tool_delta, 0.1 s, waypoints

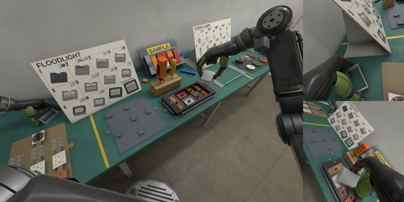R 239 288 411, 0 100 0, -87 0 49, 41, tips 15 18 124, 24 73 126, 6 76 125, -10 43 56, -22 42 51. L -535 499 347, 20 97 -9, -40 0 -91, 64, tips 15 7 124, 15 -101 125, 6 -43 74, -10 -40 66, -21 -39 60. Base. Head 12 48. Camera 508, 0 74 67, 100 0 0

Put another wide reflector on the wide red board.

R500500500500500500485t501511499i500496499m501492497r500499500l501500500 L500499498500499499501t500500500i500500500m500500500r500500500l500500500 B500500500
